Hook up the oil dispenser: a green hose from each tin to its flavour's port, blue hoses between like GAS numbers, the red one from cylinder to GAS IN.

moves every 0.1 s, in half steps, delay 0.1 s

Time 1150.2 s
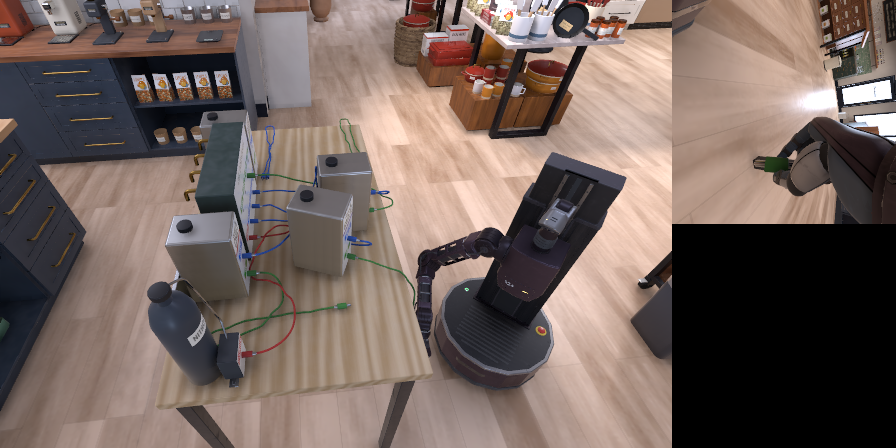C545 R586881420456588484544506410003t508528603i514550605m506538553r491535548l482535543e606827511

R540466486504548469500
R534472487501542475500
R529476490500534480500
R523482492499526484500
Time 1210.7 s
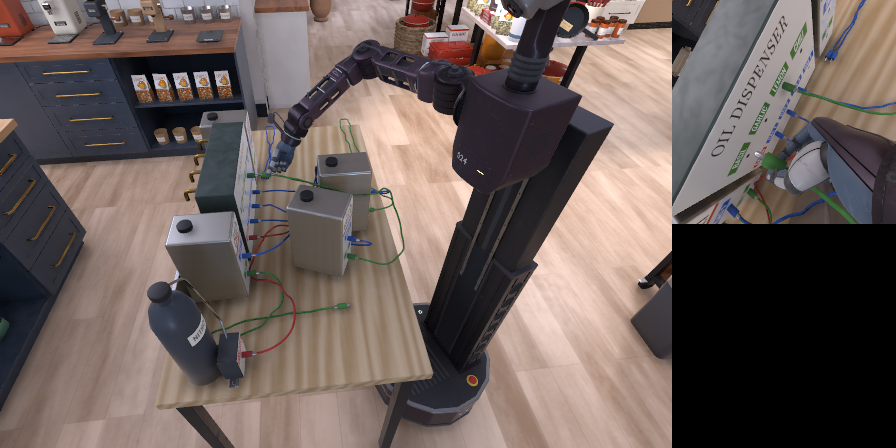C545 R446678479460547421474577558006t515526605i513550605m505538552r492536547l482535543e523608524

R477562519506508487500t502528488i505474487
R478556514504508489500t502526489i505476488
R480548510504508491500t501527488i505474486
R481540508505508493500t501520492i504481491
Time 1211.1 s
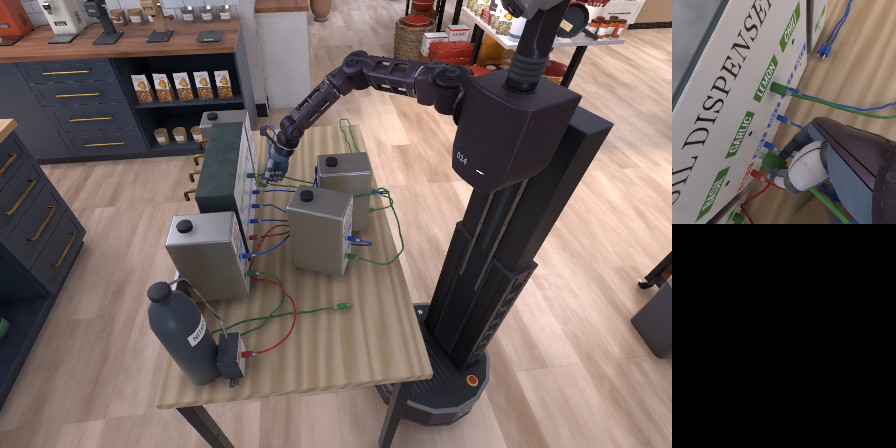C545 R440692483461552424485577561005t516526604i513550605m505538552r492536547l482535543e516613517

R485530505503506493500t499512496i502487495
R486520501
R488512500502502498500t499513496
R489504498502502500500i502488496
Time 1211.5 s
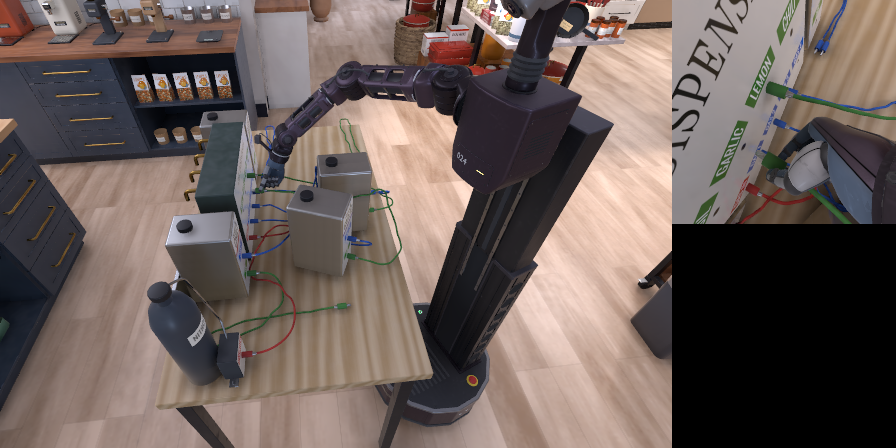C545 R437699484461555427491577563006t516525604i513550605m505538552r492536547l482535543e512618511

R494500499
R498498498
Ri502487495
hold
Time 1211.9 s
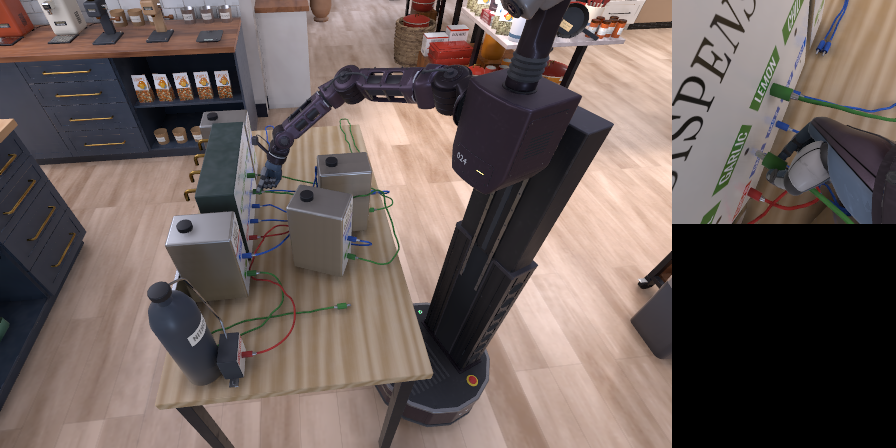C545 R435699484460556427491577564006t515525604i513551605m505538552r492536547l482535543e511620509

hold
hold
hold
hold
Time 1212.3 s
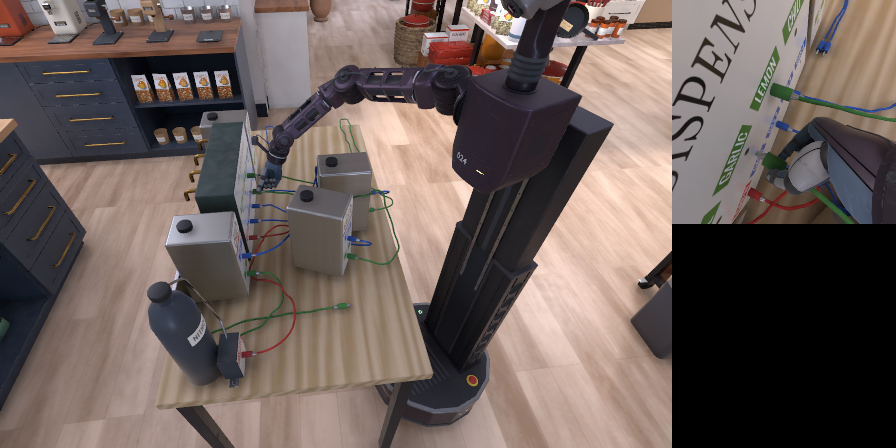C545 R435699484460556427491576564006t515525604i513550605m505538552r492536547l482535543e511620509

hold
R498498498500494500500
R494498499500488500500
R489498498500484500500
R489498496500486502500
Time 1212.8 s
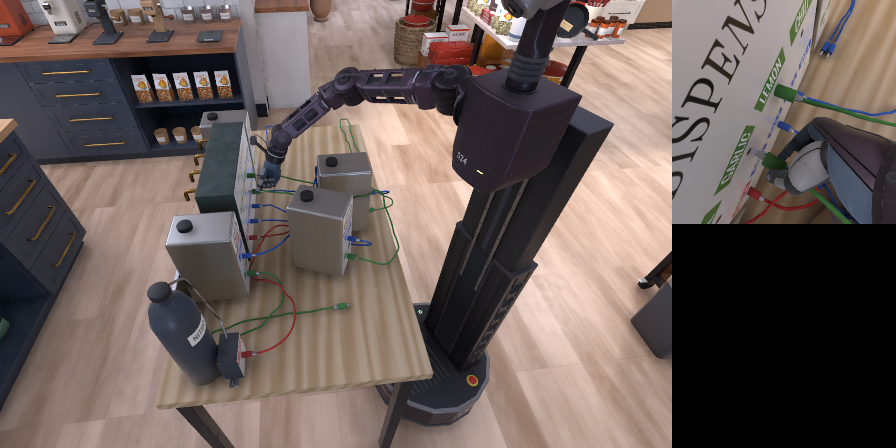C545 R434699484464556425488577563006t515525604i513550605m505538552r492536547l482535543e510621508

R493498497500490502500
hold
hold
hold
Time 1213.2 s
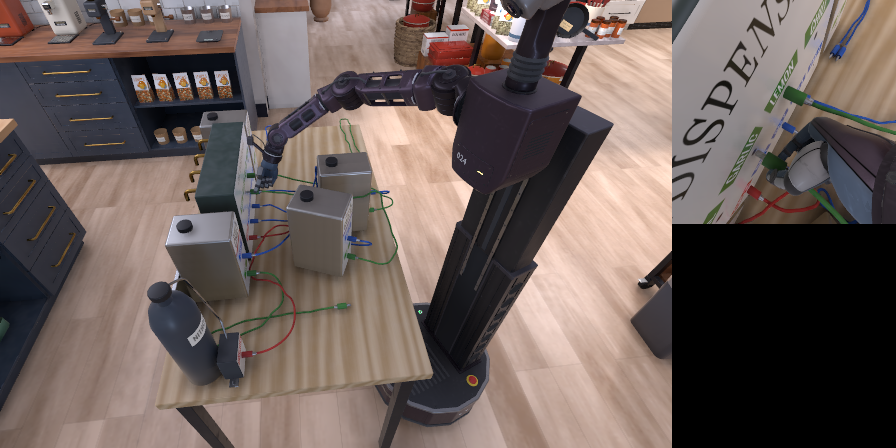C545 R432699484468556423484576562006t515525604i513550605m505538552r492536547l482535543e510623506

R504498497499498496500
R503498495501496494500
hold
hold
hold
